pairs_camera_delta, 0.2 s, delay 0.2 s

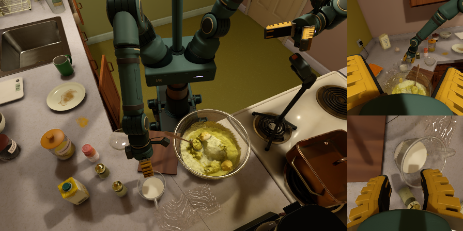R -98 188 736, 12 83 54, 25 51 -83, 46. L 303 -213 563, -88 46 -16, -41 -54 74, 87. Camera 836, -1 -56 -83

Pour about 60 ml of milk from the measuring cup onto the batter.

R: position x=+2 y=+27 z=+26 grip=-2 | L: position x=+0 y=+0 z=+0 grip=+1
